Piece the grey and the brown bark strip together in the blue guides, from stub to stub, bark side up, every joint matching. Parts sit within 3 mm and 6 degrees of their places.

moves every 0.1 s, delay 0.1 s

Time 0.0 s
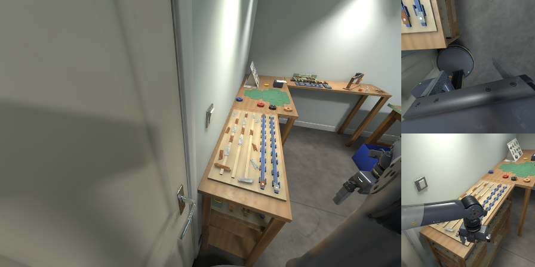C536 R625611313500600500599500490110e559528268

hold
B500498502
B500492506
B500483511
B500474517
B500466523
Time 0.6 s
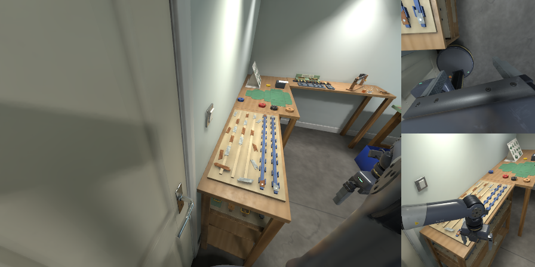C536 R626611313501600500599499490110e559528268

B500459528
B501452533
B501447537
B501441541
B502437543
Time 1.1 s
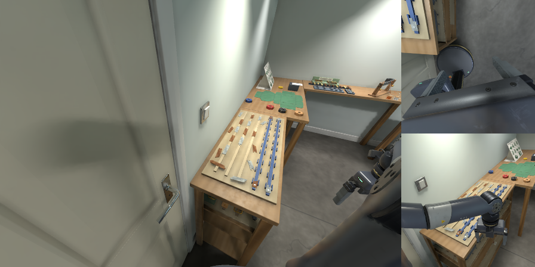C536 R625611313500600500599500490110e557528268

B502433546
B502431547
R500500500 B502430548
B502429548
B502430548
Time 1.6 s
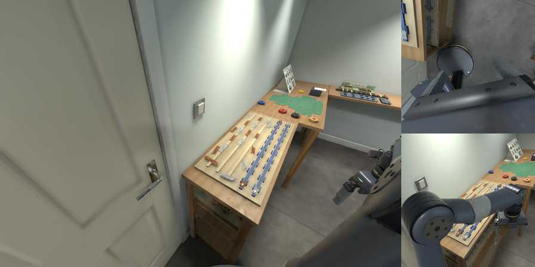C536 R625611313500600500599500490110e556528269

B502431547
B502435545
B502438543
B501442540
B501448535
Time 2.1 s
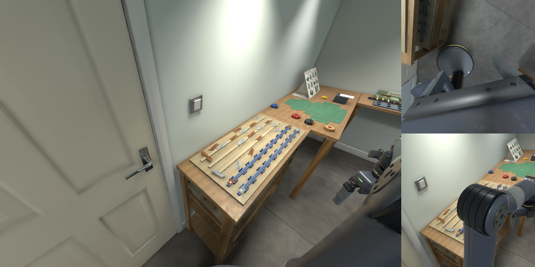C536 R625611313500600500599500490110e556528269

B501456530
B501463526
B500470521
B500478516
B500486510
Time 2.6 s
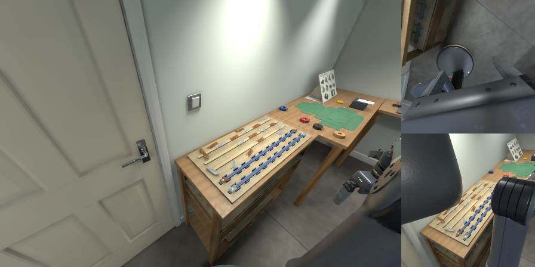C536 R625611313500600500599500490110e558528268

B500494504
B501496502
B503493503
B506487506
B508481510
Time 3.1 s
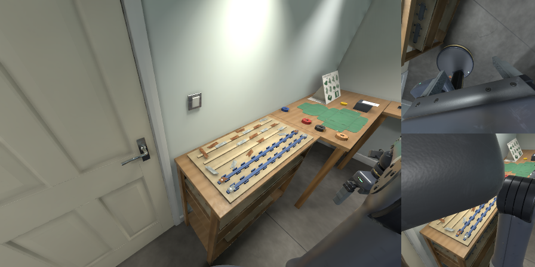C536 R625611313500600500599500490110e559528268

B511475513
B514470515
B516465517
B518460520
B520456522
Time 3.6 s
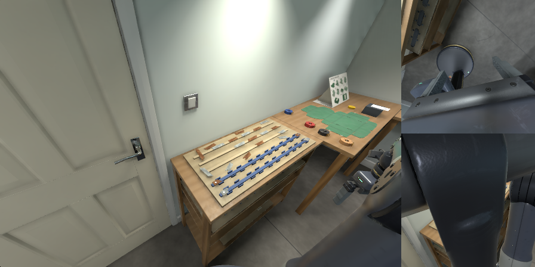C536 R625611313500600500599500490110e558528268

B522452524
B523449526
B525445528
B527442529
B529438531
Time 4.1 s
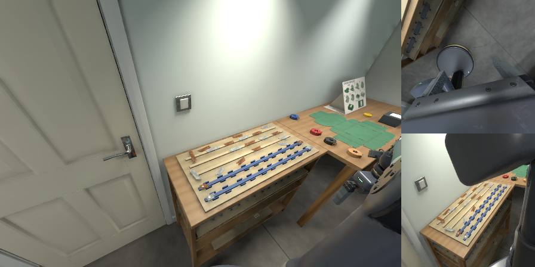C536 R625611313500600500599500490110e557528267

B530437532
B530435532
B531435533
B531434534
B532433534
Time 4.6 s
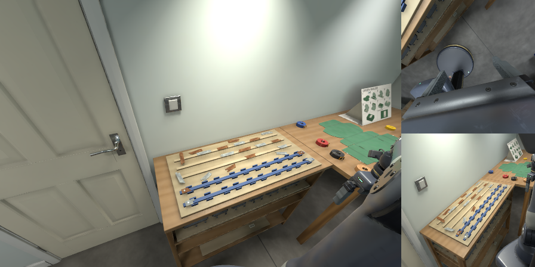C536 R625611313500600500599500490110e556528267

B531434533
B531435533
B530435533
B529437532
B529438531
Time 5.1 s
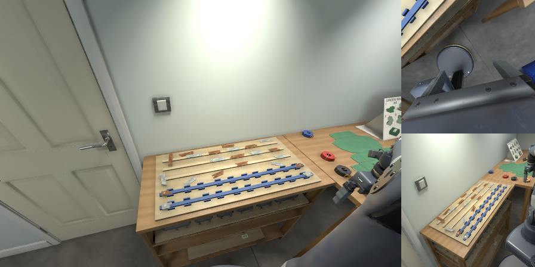C536 R625611313500600500599500490110e556528267

B528441530
B527443529
B524447527
B522450525
B521454523
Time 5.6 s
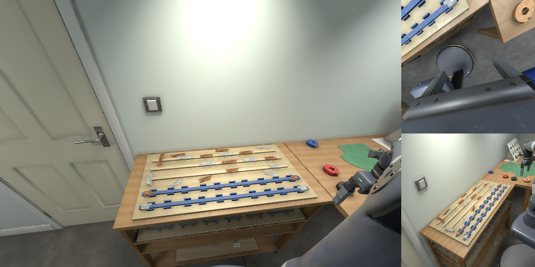C536 R625611313500600499599500490110e557528267

B519459520
B517464518
B514468516
B512473513
B509479511
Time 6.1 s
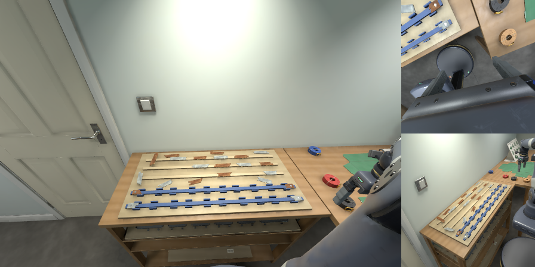C536 R625611313500600499599500490110e558528268

B507484508
B505490505
hold
hold
hold
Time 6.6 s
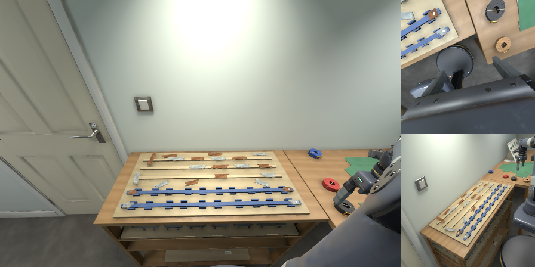C536 R625611313500600499599500490110e559528268

hold
hold
R498500506500498500460
R496500513500494500460
R493500525500489500460
R490500536500484500460
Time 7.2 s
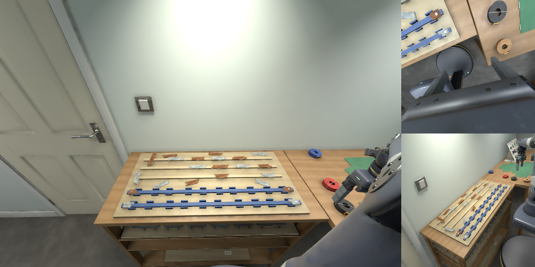C536 R625611316500600500600500494098e560528269

R487500548500479500460
R486501555501476500460
R485505559501475500460
R484510560501474500500
R484518559502474500500
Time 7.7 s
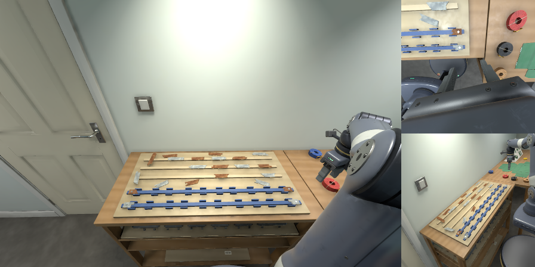C536 R618612342501600500595500532053e564532281

R484526559502474500500
R484533560502474500500
R484536560502474500500
R485538560502474499500
R485537559502474499500
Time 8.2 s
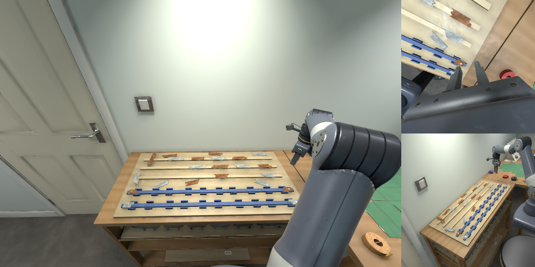C536 R610626374500600502568499573031e569544304

R485536559502473499500
R485532557502474499500
R486526555502476499500
R487519551501478499500
R490511541501482499500
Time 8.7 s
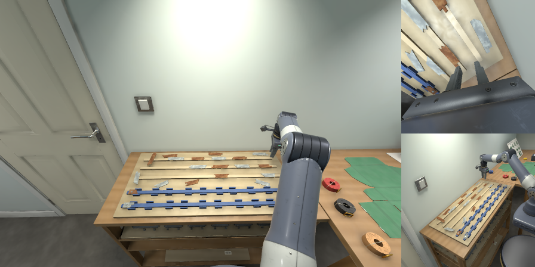C536 R601644406500600503527497596031e571567327

R493505529501486499500
R496501517501491500500
R498500509501496500500
hold
hold
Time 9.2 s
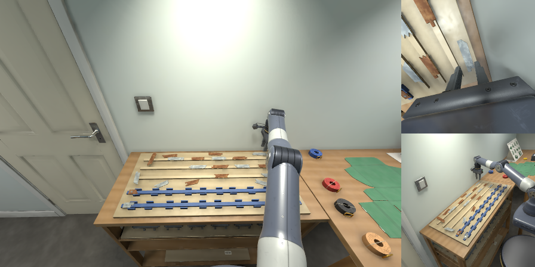C536 R598647420500600504504496600031e570588338

R500500499500500500500
hold
hold
hold
hold
R500498498
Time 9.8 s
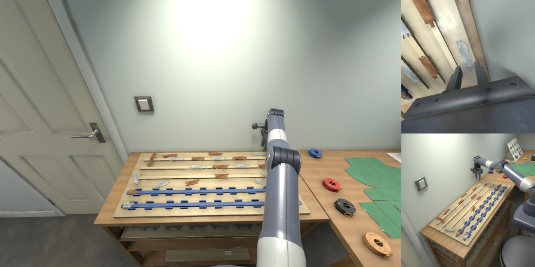C536 R598647421500600504504496600031e570589338

hold
hold
hold
R501502498
R501504498
R502508498
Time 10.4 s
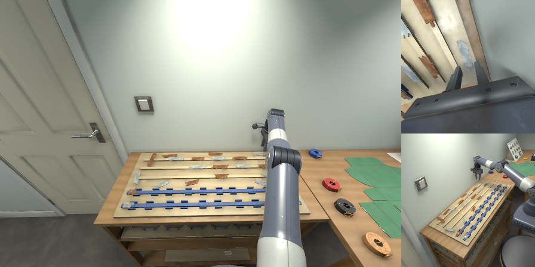C536 R598647420500600504504496600031e570588338

R502511498
R502513498
R501514498
R501514498500500499500
R500513499
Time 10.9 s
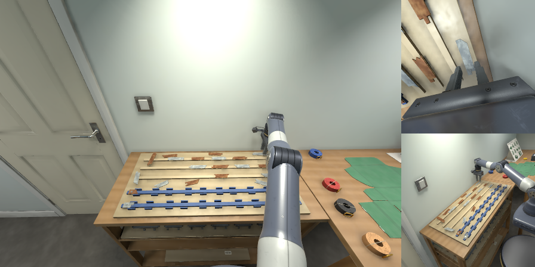C536 R599653420500600504504496600031e571589338

R499510500
R500508499
R500505499
R500503499
hold
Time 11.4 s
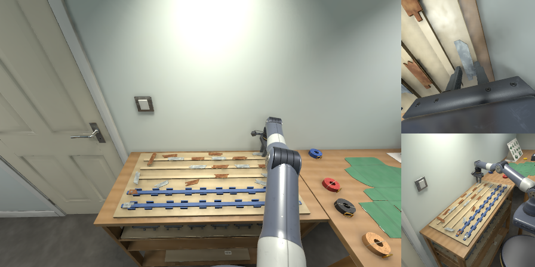C536 R599659420501600504504496600031e571590338

R500501500500500500484
hold
hold
hold
hold
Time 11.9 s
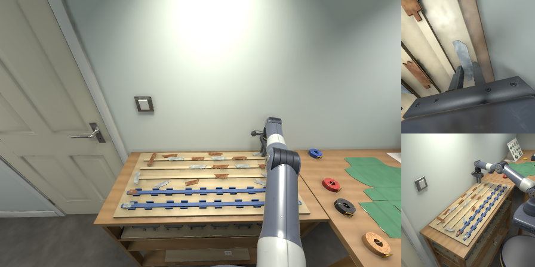C536 R599659420501600503504496600022e571591339

hold
R500495499
R500490499
R500483497
R499481492
R499484482
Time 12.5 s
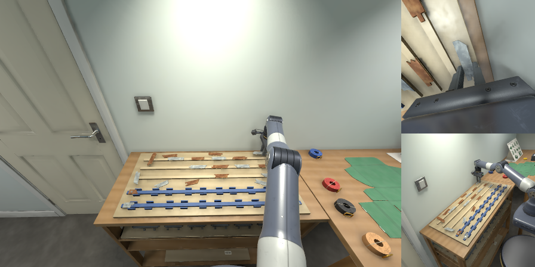C536 R599656420501600504504496600022e571589338

R499489471
R499493458500499500500
R498496447
R497498440499499500500
R496500437498499500500
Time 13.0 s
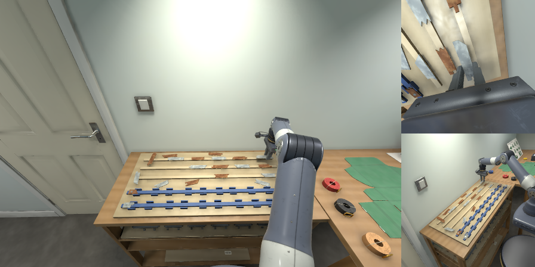C536 R598651402501600505503495600022e569564325

R497500436497499500500
R497500437497499500500
R497500436498499501500
R497500437498499501500
R497501441498499500500
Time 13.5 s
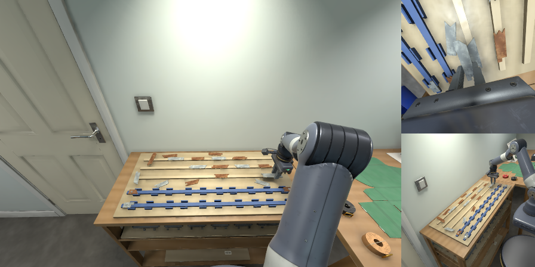C536 R596651368501600502501498600022e566544306

R497503446
R497504456499499500500
R499504467499499500500
R499504480
R500503490
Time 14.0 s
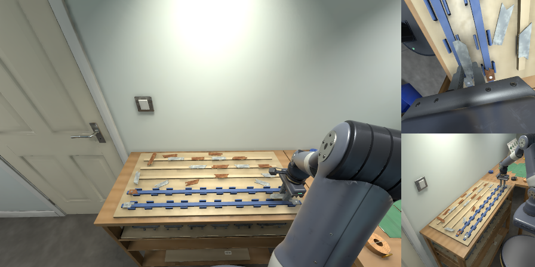C536 R595653343501600500499500600022e564535291

R500501496
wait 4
R500500500
hold
R500500500
hold
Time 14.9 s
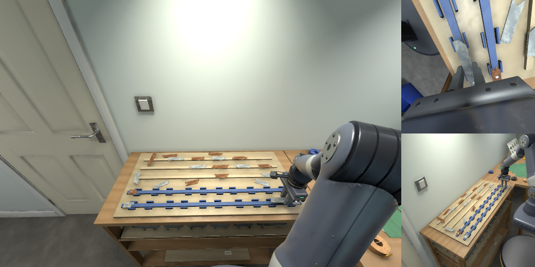C536 R595654340501600500499500600022e563535291

hold
R500503499
R500506498
R500506497500499500500
R500505498
R500504499
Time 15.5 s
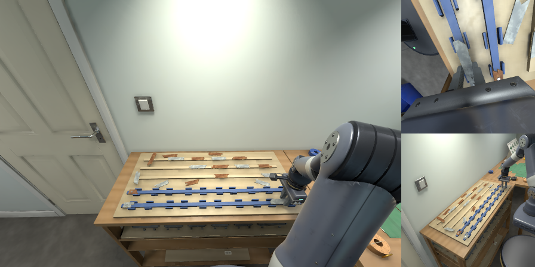C536 R595656340501600500498500600022e564536291

R500503500
R501501500
R502501500
R502501499
R501501499
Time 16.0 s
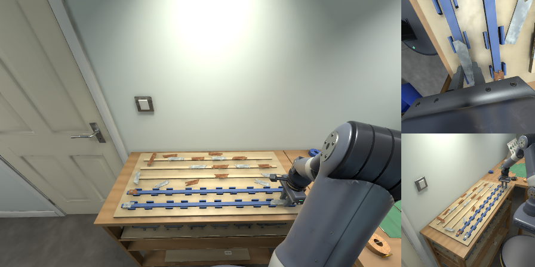C536 R595657340501600500498500600022e565536293

R500501499
hold
hold
R500501499500500500510
R500501499500500500509
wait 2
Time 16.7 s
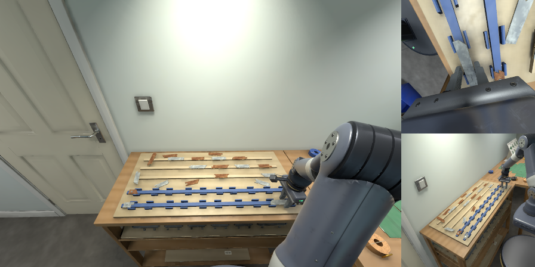C536 R595658340501600500498500600031e565536293

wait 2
R500495500
R500491500
R500488502
R500487506
R499490515
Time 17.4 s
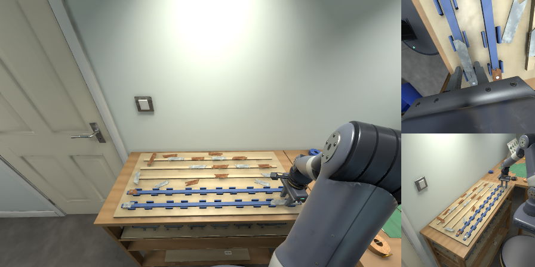C536 R596654340501600500498500600031e564535291

R498493527
R497497540
R497499549
R496500552500500501500
R496500549
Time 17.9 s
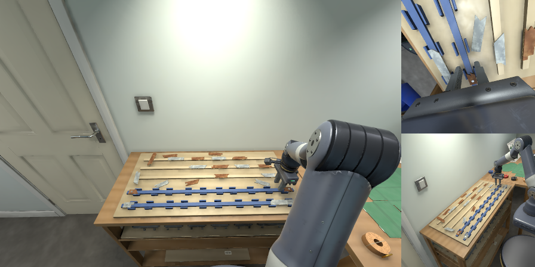C536 R594651360501600500498500600031e564540300

R497500540
R498500529
R499499518
R500499509
hold
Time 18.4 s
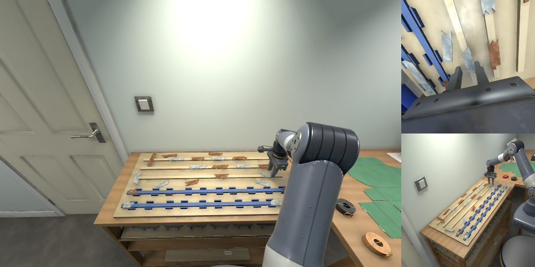C536 R593651377500600500498500600031e566548311

hold
hold
hold
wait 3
R500503499
R500507498
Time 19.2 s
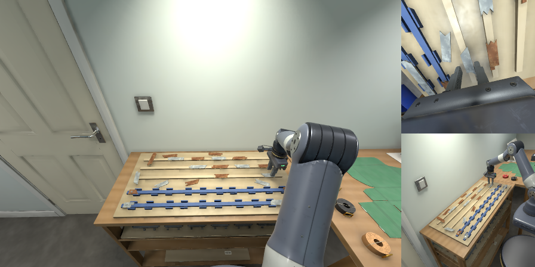C536 R593651377500600500498500600031e566548312

R500511498
R500511499
R500509500
R500507499
R500505499
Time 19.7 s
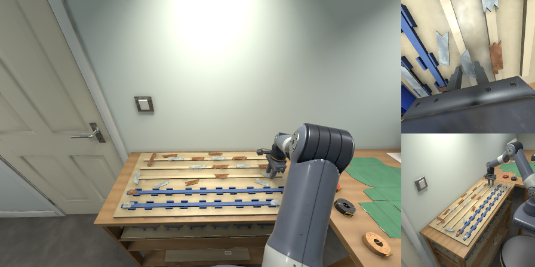C536 R593657377500600500498500600031e566550314

hold
hold
R500499499500500500485
hold
hold
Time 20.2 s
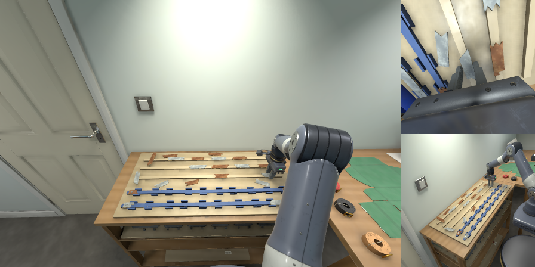C536 R593658377500600500498500600023e567551314

hold
hold
R499500499500500500493
R499500499500500500504
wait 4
R500496500
R500491499
R499487497
R497486493
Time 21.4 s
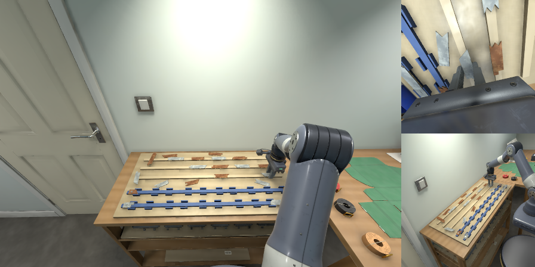C536 R593656377500600500498500600022e566550314

R491488483
R485491472
R478495459
R473499450
R471502446
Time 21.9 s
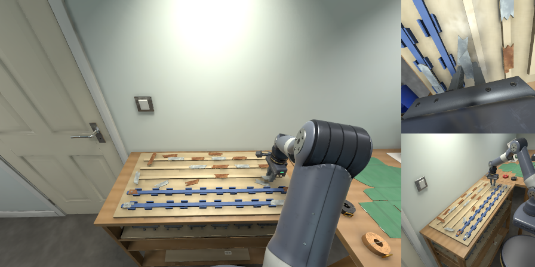C536 R587651366500600500498500600022e562542304

R472503449
R477504458
R484505469
R490505481
R494503490
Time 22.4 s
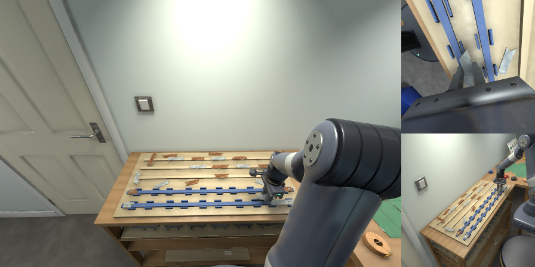C536 R574654342500600500498500600022e554533289

R498501495
hold
hold
hold
R500500500
hold
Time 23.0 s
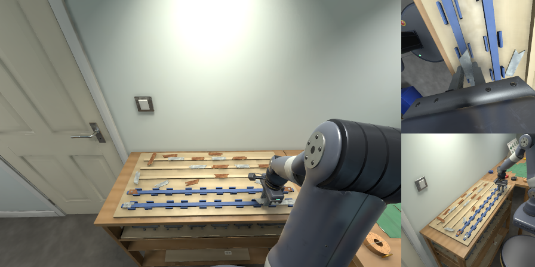C536 R572655339500600500498500600022e554532288

R500500501
hold
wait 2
R500503499
R500506499
R501506500
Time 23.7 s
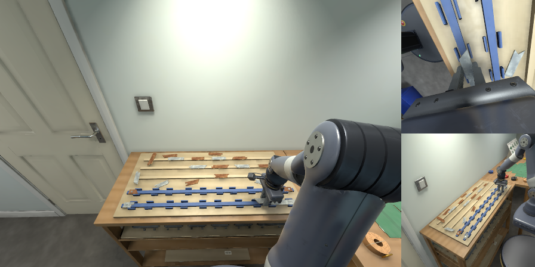C536 R572655339500600500498500600022e554532289

R501504499
R500503499
R500503499
R501502500
R503501500
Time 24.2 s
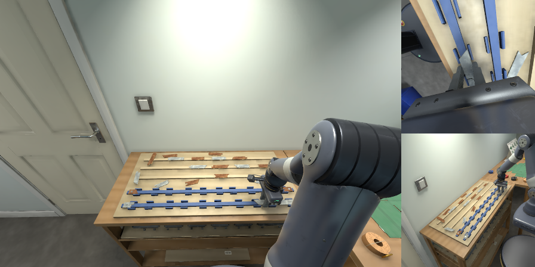C536 R572658339500600500498500600022e555533291

R502501500
R501501499500500500510
R500501499500500500508
hold
hold
hold
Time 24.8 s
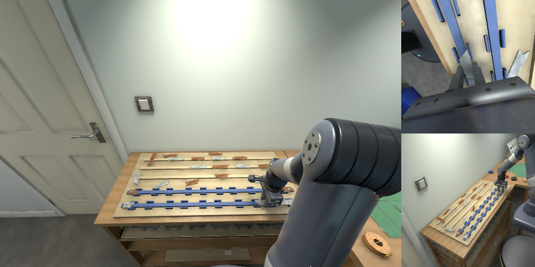C536 R573658339500600500498500600022e555534291

hold
hold
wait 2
R500495500
R500490500
R499486502
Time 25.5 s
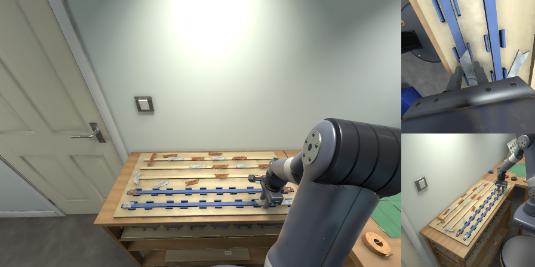C536 R573657339500600500498500600030e555533291

R498486506
R496488517
R494491528
R491496542
R488499553
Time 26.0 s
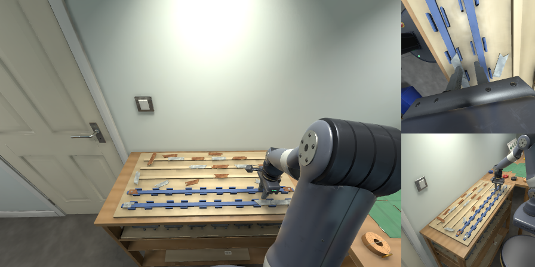C536 R571651349500600500498500600030e553533291

R486501559
R486500560
R486500558
R487500554
R491500542
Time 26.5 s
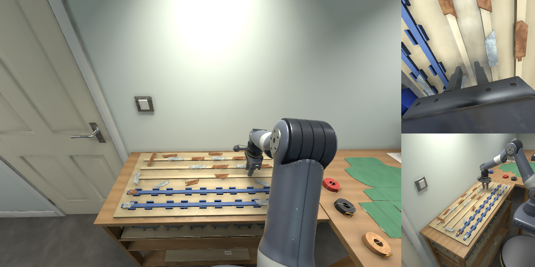C536 R564651380500600499498501600030e552544311

R493500531
R496499519
R498499509
R499499503
hold
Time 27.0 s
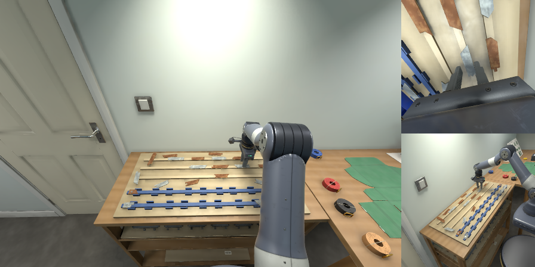C536 R561651393500600499498501600030e551552320

hold
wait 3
R501499498
R501498498
hold
hold
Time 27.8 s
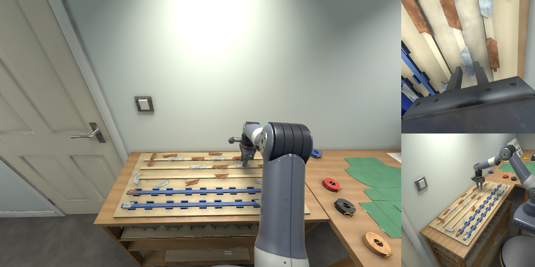C536 R561651393500600500498500600030e551552320

hold
R501504499
R501508499
R501511498
R500511499
R500509499
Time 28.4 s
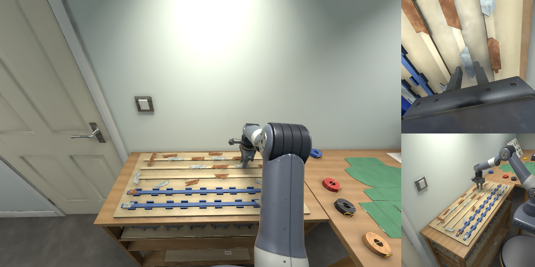C536 R561654393500600500498500600030e551553321

R500507499
R501504499
R501502499
R500500499
hold
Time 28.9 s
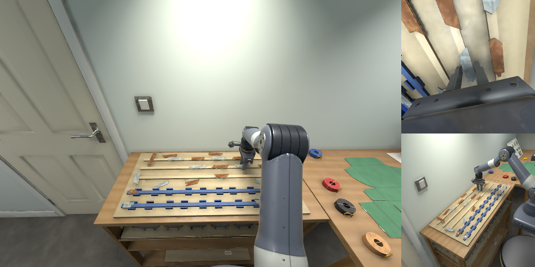C536 R561658393500600500498500600030e552555322

R500499499501500499485
hold
R500499499500500500500
hold
hold
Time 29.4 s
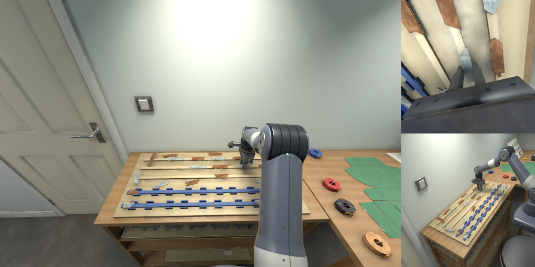C536 R561658393501600500498500600023e551555322

hold
R500495499500500500504
R500491498
R500487497500502500500
R500487496500505500500
R500488491500514500500
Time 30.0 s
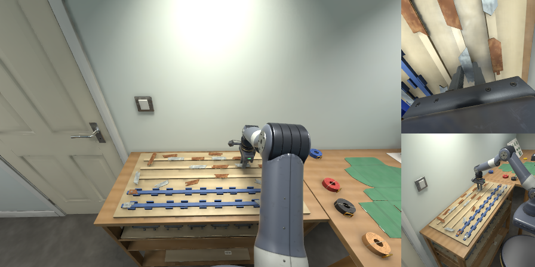C536 R561655392501600500499500600022e551553321

R499492485500524500500
R497495478500535500500
R496498472500544500500
R496499470500549500500
R497499468500552500500
